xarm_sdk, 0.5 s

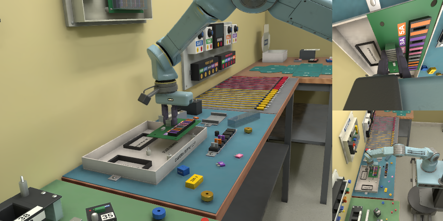R 655 81 64, 0 0 -100, -100 0 0, 17. Base. Camera 230 855 342, 47 -84 -27, -88 -47 -6
arm.set_servo_cartesian([655.2, 80.6, 64.4, -179.9, 0.0, -90.0])
arm.set_gripper_position(198)
base.move(0.0, 0.0, 0.0)

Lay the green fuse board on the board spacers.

arm.set_servo_cartesian([658.9, 112.7, 48.4, -179.9, 0.1, -90.0])
arm.set_gripper_position(0)
